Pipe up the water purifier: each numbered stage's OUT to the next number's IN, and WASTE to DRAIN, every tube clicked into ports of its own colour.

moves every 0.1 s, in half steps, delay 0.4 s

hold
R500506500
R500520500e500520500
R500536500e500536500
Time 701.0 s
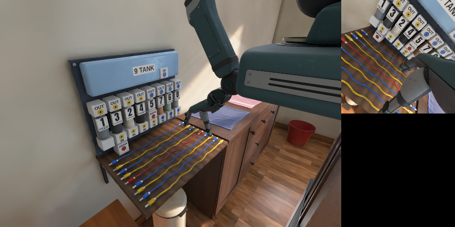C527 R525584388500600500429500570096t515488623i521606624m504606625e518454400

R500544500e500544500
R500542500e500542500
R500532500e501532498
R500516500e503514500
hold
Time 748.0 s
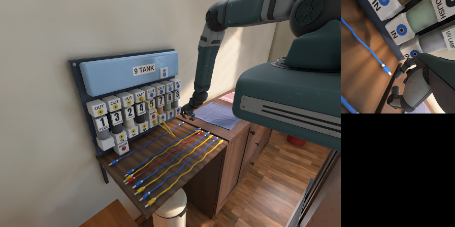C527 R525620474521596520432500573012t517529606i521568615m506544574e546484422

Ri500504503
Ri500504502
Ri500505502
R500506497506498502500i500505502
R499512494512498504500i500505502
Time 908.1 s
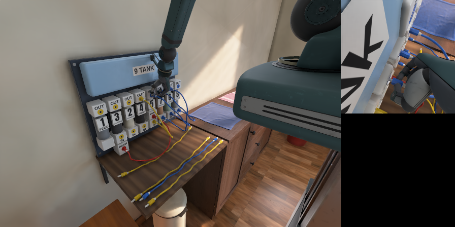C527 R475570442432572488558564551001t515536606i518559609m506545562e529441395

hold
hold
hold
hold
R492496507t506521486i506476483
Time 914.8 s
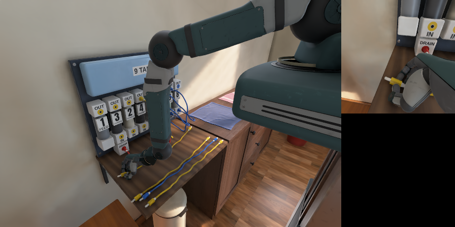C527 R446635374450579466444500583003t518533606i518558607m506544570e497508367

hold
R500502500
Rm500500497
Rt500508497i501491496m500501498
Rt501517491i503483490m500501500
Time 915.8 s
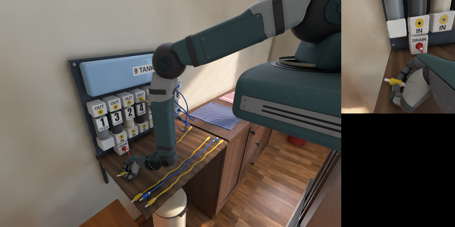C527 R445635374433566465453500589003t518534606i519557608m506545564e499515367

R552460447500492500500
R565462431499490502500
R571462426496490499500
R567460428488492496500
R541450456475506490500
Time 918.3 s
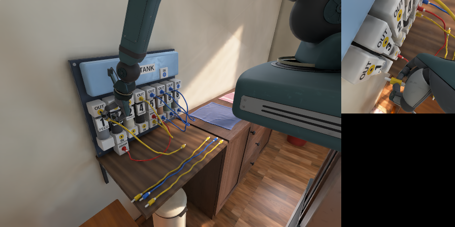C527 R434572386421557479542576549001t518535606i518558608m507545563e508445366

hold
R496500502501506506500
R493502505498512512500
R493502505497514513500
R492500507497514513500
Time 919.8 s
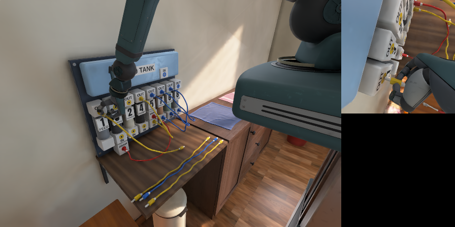C527 R429570391414550490544582538001t518535606i518558608m507545563e507447367

R497502500
R498504499500500500500
hold
R497500498
R497498498
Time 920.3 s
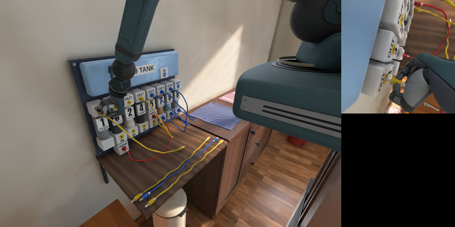C527 R428570392414550490544582538001t517535606i518558608m507545563e507447367

R498496499
R502496501
R503500502
R503504502
R502506501
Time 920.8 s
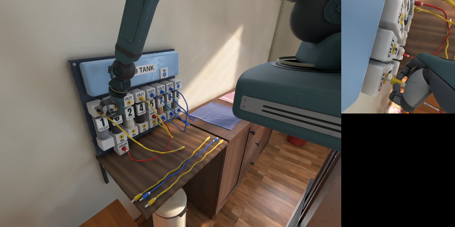C527 R428570392414550490544582537001t517535606i518558608m507545563e507447367

R497502500
R494500501
hold
hold
R497500500
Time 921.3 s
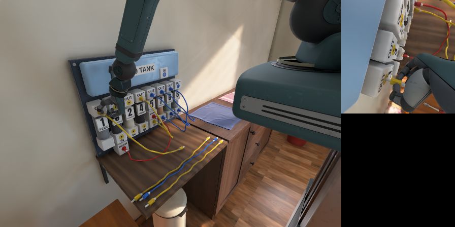C527 R429570392414550490543582538002t517535606i518558608m507545563e507447367

hold
hold
R493498505
R491496508
R487496510
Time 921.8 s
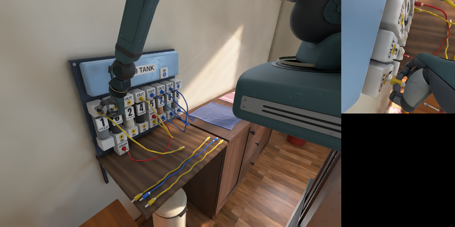C527 R428570392414550490544582538001t517535606i518558608m507545563e507447367

R483496512500502500500i507472476
R482496513
R482494513
R478494515
R476494517
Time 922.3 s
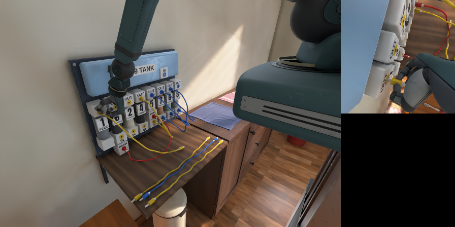C527 R427570393414551491544582537001t517535606i518558608m507545563e507448368

R478494515
hold
R484494510500500503500
hold
hold
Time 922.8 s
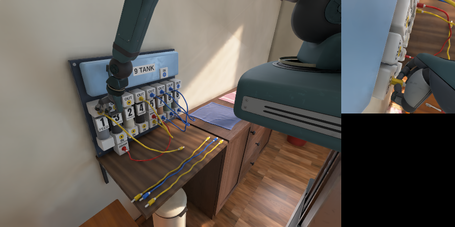C527 R426570395415551491545581537001t514536606i518559608m507545563e506449368

hold
hold
R492498504t505521486i505477484
R498500499t502508496i502491496
R501500498t500499500i500501500
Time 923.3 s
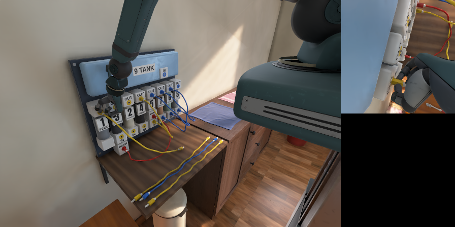C527 R426570395415551491545581537001t514536606i518559608m507545563e506449368

Rt500497500i500503500
Rt500495499i499505499
R502498501t501493501i499506499m500499505
R518484504500502500500t502495500m500500506
R542466505t503499501i500502500m500500506
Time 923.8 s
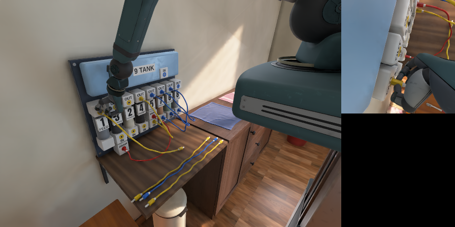C527 R426570395414550492544582537003t514534607i518560609m507545563e507448368

R567458492506492499500t502501500m500500506
R586466476512478497500m500499505
R591492463518464494500
R591522453522456492500
R587542449523450493500
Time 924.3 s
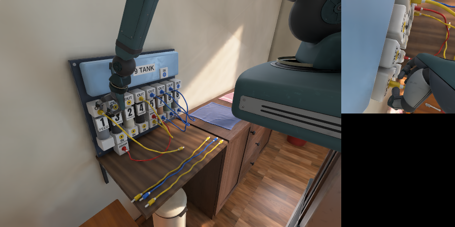C527 R432565396414550492544582537012t517528607i518566608m507544570e511441368

R582552448525450494500
R581556450523450493500
R581560452525452492500
R582566458525454494500
R580570464524456496500
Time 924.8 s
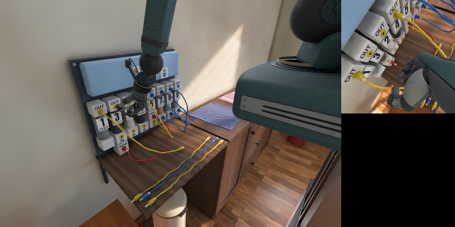C527 R456568384424558472529570565011t517529607i518566608m507543574e515436367

R578576470525458497500
R572582473527458496500
R569586478529456495500
R565588483531454496500
R564588490534454496500
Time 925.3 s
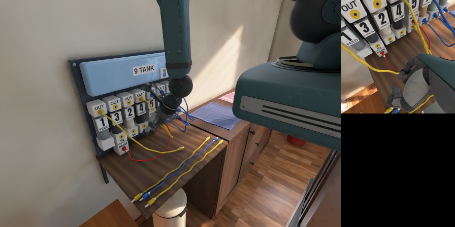C527 R478586372442570458499551586011t517529607i518566608m507543574e506451371

R563584501536456493500
R559572532539460490500
R557558563541466487500
R551544587541474481500
R546532600537478479500
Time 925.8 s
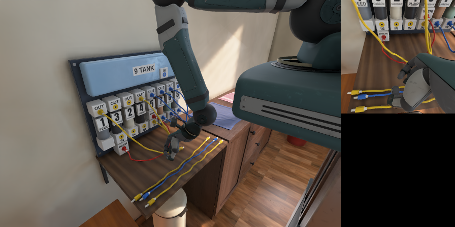C527 R497610368463584461464526590011t517529607i518566608m507543574e500481378

R541522606534480476500
R537516611533480475500
R534512614530480475500
R533508613526482474500
R529506602521482476500
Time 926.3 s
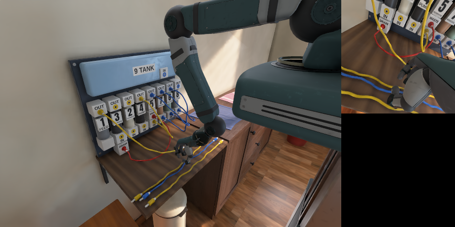C527 R511623388485598486442503582011t517529607i518565608m507543574e512491399

R524504586519484479500
R519502563514488486500
R512500543509492489500
R507498523
R503498510m500500501
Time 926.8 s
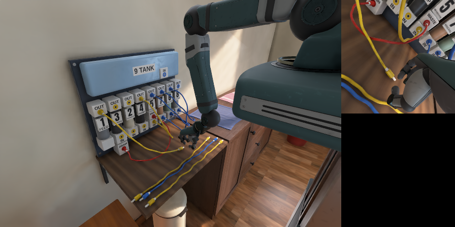C527 R520626417508599509429499570011t517529607i518565608m507543574e527488412

hold
hold
R486504489496504505500m499501500
R470508476490508510500
R461510469488508511500
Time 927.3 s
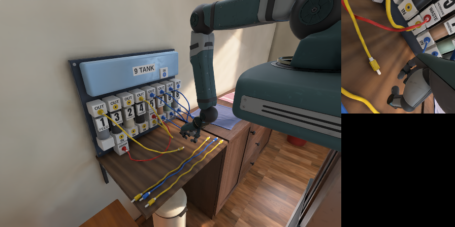C527 R522626425513598515426500567011t517529607i518565608m507543574e530487414

R460514470488510511500
R461520472488510511500
R466526473490508510500
R477526481492506507500
R487524490m501500500
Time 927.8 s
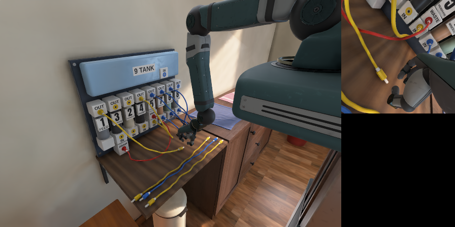C527 R515629419506600507430499571011t517529607i518566608m506544574e525489410

R495514496
hold
R500500497500500500500
hold
R500500500
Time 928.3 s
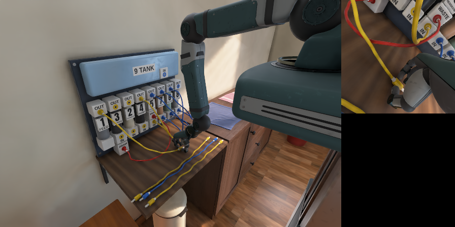C527 R509634415501600501433500574011t517529607i518566608m506544574e521495407

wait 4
Rt500505500i500495500
hold
Ri500495500
Ri501495500
Rt500497499i500499499
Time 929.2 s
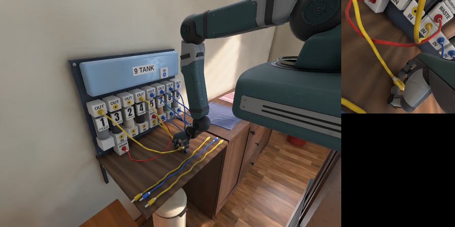C527 R509635415501600501433500574010t517530607i518565608m507544574e521495407

Rt501499498i501498498m500500499
Rt501503497i501497497m500500497
Ri501495498
Rm500500497
Rt500504499i500495498m500500497
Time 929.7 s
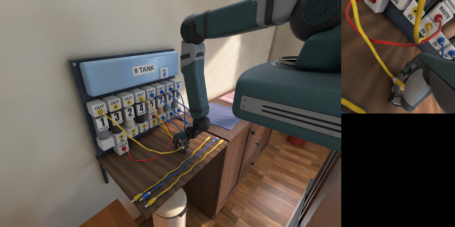C527 R509635415501600501433500574006t517531606i518560607m507544574e521495407

R499500502503496500500i501494498m500500497
R497500500510488497500m500500497
R496502499518478494500m500500497
R494502498527466491500
R492502497532460489500m500500497
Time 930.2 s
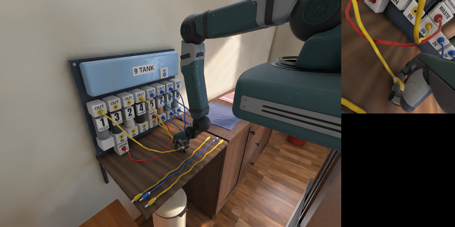C527 R509635415501600501433500574003t518534605i518559607m507544570e521495407

R492502497534460489500
R494500498537460489500m500500497
R494500498538462487500
R494500498538464487500
R495500496538464487500
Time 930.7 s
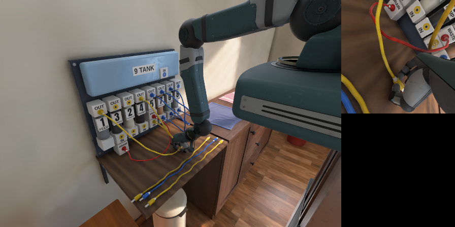C527 R508635415505596527413491549003t518534606i519558608m507544565e519500404

R497500495540466486500t500505498m500501499
R498500496541466484500
R498500499540470486500
R498502499536476487500
R500502497525484492500
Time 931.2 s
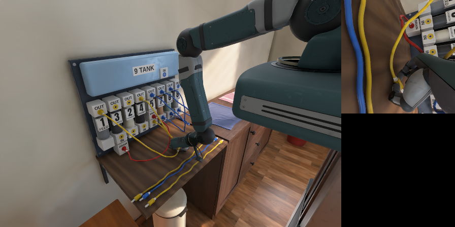C527 R506634416502580560401492514003t518534606i519559608m507544563e517507401

R498500499512492497500
R500500500
hold
hold
hold
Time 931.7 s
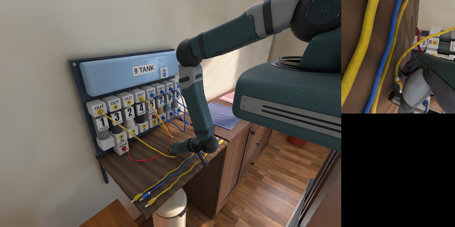C527 R506634416495562579400500494003t518534606i519559608m507545562e517514398

Rt501512494i502487493m500499502
R500498500t502522487i504479486m500499503
R501486498t504528480i506473479m500500502
R507476495501498498500m500501500
R520472485506494492500t503526483i506476482m500501498
R534472471512490489500t502522486i505479485m500500497
R544482448512484482500t501518490i504482488m500501497
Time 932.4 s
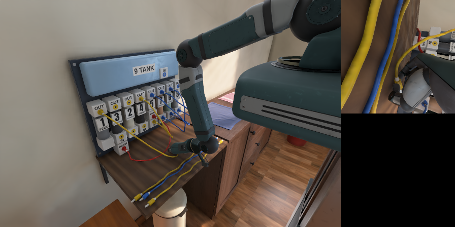C527 R506633416495562579400500494002t518534606i518558608m507544564e517513398

R545490431507478475500t501516491i504483489
R517476427496474473500t501519489i504480487
R486456430484474472500t502522486i505478484m500499501
R464442436481474472500t502524483i506476481
R453438440483474473500t503527481i506474479
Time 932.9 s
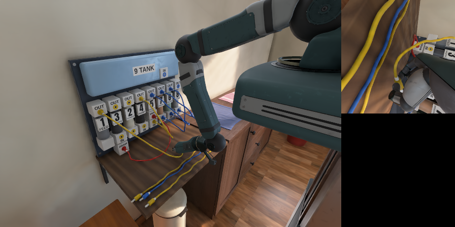C527 R512627410494557582401509487002t519535606i518558608m507545562e515510398

R446440442486472473500t503528480i507473478
R441444448488472473500
R431452468491476473500
R423460490494480472500
R417474518497482475500
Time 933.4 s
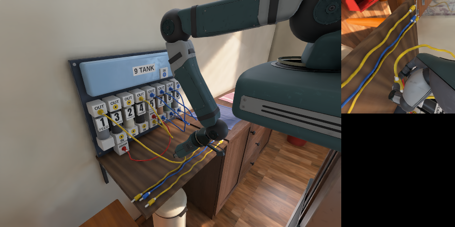C527 R508614390491568572414531459001t519535606i518558608m507545562e502483383

R414486541502484478500
R414496554502486484500
R419504560503490487500
R422510566503494490500
R426514567502496491500
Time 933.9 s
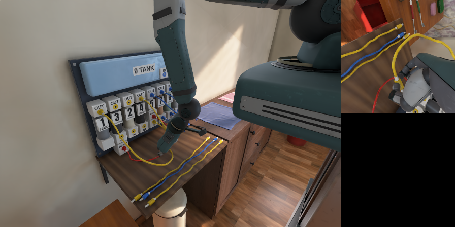C527 R489605387494574567434547442001t518536606i518558608m507545562e502462374

R435516563
R444516555501500496500
R457516545500502497500
R467512535
R476508524
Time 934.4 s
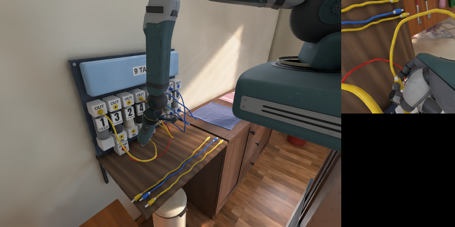C527 R468607404497573568444555438001t518536606i518558608m507545562e503467379

R485506516500500500500
R491502508
R498500503
R500500500500500500500
hold
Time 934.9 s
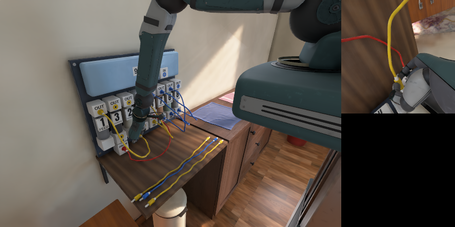C527 R458610414499573569444556439001t518536606i518558608m507545562e503473382

R500500500
R498500503497500495500
R494500508494500488500t503527481i507473477
R493500509492500484500
R493498509492500484500
R493498509495500491500
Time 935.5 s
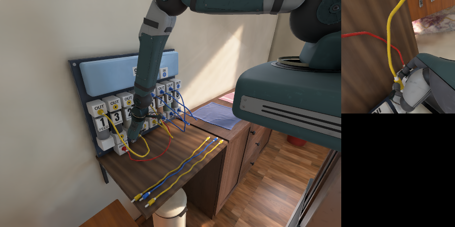C527 R458610415499573568445557439001t518536606i518558608m507545562e503474382

R494500508
R494500508
R492498507
R493500505
R495500506500502500500
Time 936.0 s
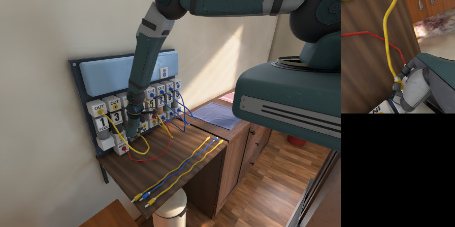C527 R456610417508576564451559436001t518536606i518558608m507545562e503477383

R495500506
R496500505
hold
hold
R493498505499504502500
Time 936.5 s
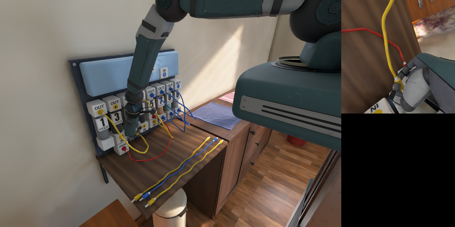C527 R454610419508576564451559436001t517536606i518558608m507545562e503478383

R493498509499508502500
R490498513
R486496514
R483496518500502503500
R485494519
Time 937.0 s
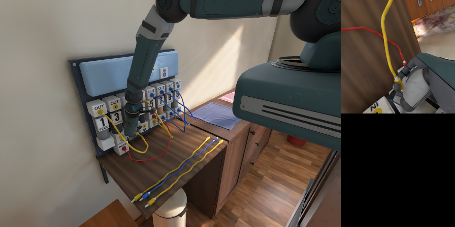C527 R454610420509577564449558437001t518536606i518558608m507545562e503479383

R482492519
R480492522502502501500
R480492522
hold
R481492518500502503500
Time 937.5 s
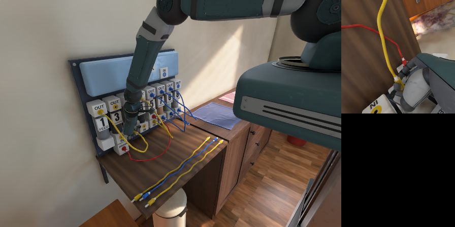C527 R453610421510577563448558438000t518536605i519558608m507545562e503480384

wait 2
R481494518
R479494519
R477492523
R476492524
hold
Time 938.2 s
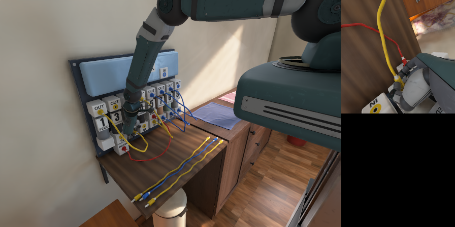C527 R452610422510577563448558438000t519537604i519559608m507545562e503480384

hold
hold
hold
hold
hold
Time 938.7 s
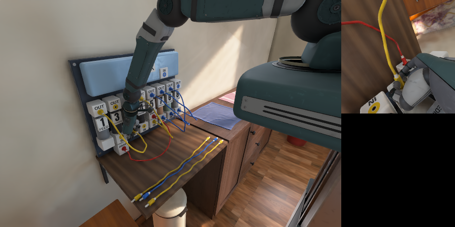C527 R452610423510577563448558438000t520538604i518560608m506545562e503481384

R491496508t500513493i503483491
R499500502t500499500i500499500
R502500501t500498500i500501500
Rt501496500i500503499
Rt500494502i500504499m500500502
R498496499500500500500t498493503i499504499m500499508
R497476485500498500500t497496502i499503499
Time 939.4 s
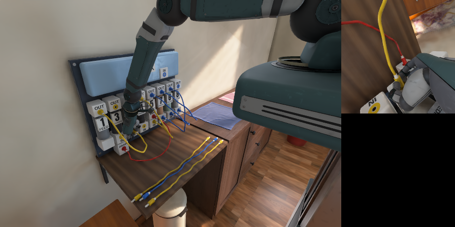C527 R452610422510577564447558438002t520536604i518561609m507545562e503480384

R497452472500494500500i499500500m499499511
R508420468i500499500
R521396471m500500504
R535392469498512503500
R545404459495526509500
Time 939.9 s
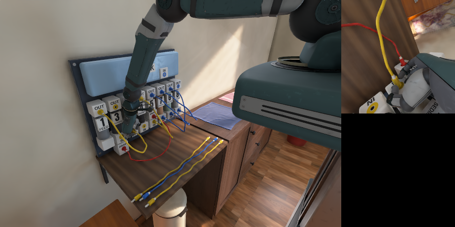C527 R451605420508577564448558437011t518529607i517566608m506543571e503475382

R554434446492542517500
R561462436488554524500
R563484430484560526500
R563494427482560526500
R561506423477560525500
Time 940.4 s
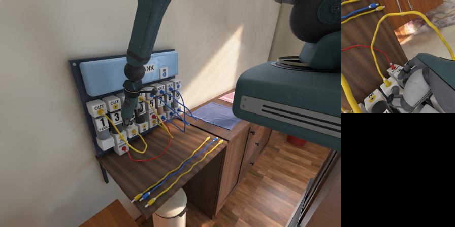C527 R459582410511578561438553443010t518529607i517565608m506543575e508452377

R561518421476558524500
R555532421474554526500
R548542423473552527500
R540552427471552530500
R532560431468550533500
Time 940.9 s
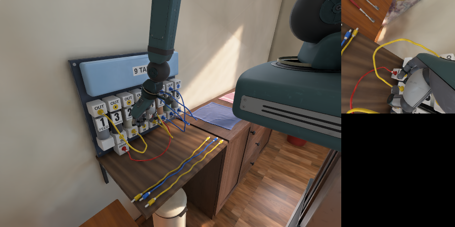C527 R478581388518592535405525484010t518529607i517565608m506543575e514439370

R518570435467546535500
R506578441465544534500
R491584450461544533500
R484588456458544530500
R478588460456542529500
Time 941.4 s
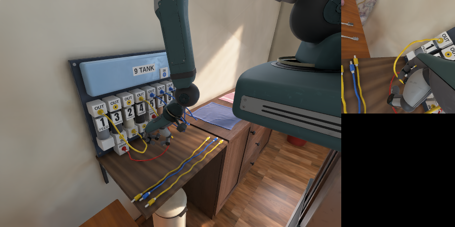C527 R487596368500600504403499526010t518529607i517565608m506543575e502456367

R477588461455540528500
R479578468457534525500
R483564473464528520500
R487546482473520514500
R490532490481514511500
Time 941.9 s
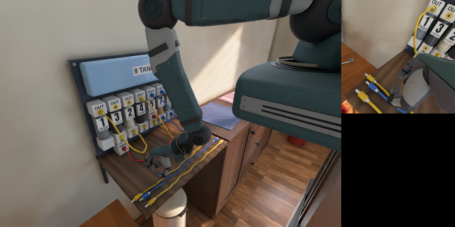C527 R481619355468591472423493563010t518529607i517565608m506543575e493491361

R495516496491508505500
hold
R500500500500500500500
hold
hold
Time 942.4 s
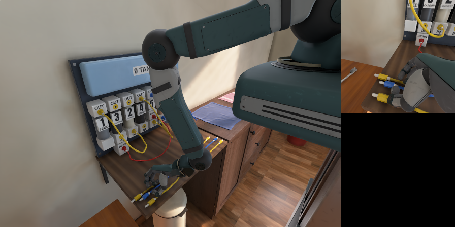C527 R478630350452578459435500576010t518529607i517565608m506543575e495508356

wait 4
R500490500t499489501i499512500
R500482503501500498500t497482509i497521512
R500482503t498479515i498522517
R500484503501498498500t501483515
R500486503502498497500t501491509i501505506
R498486503t500497503
R500486503501500498500t499498501
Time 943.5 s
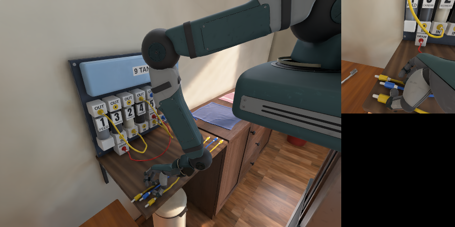C527 R478628350453578459435500576024t517520609i516576612m506543575e494506357

R500486503t500498500
Rt499499500
Ri499500500
R500500500t499500500
hold
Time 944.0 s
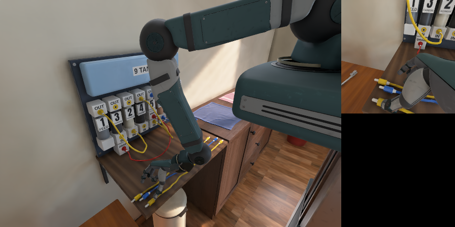C527 R478624351454580460434500575048t516504624i516590626m506543575e494500357

hold
R504502485499496494500
R506504469499490489500
R508512461498488483500
R506518461497488478500
R501522473497492478500
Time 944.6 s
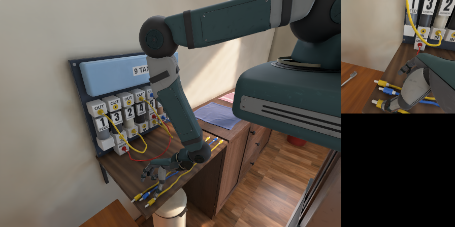C527 R478623350456580459433501575049t515503624i515590626m506543575e493499357

R497522488498496480500
R489514501498500486500
R478504511
R473498517500504497500
R475498518500504497500
